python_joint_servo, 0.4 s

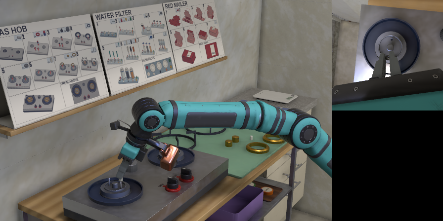R joints -50 42 41 -13 77 -147, 768 776 157, 39 12 -91, 30 -95 0, 11. Camera -75 1906 831, 49 -81 -31, -86 -51 0
arm.servo_j([-0.879, 0.729, 0.714, -0.230, 1.338, -2.558])
arm.gripper.move(0.011)

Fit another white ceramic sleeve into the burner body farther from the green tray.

arm.servo_j([-0.879, 0.721, 0.749, -0.232, 1.312, -2.552])
arm.gripper.move(0.000)
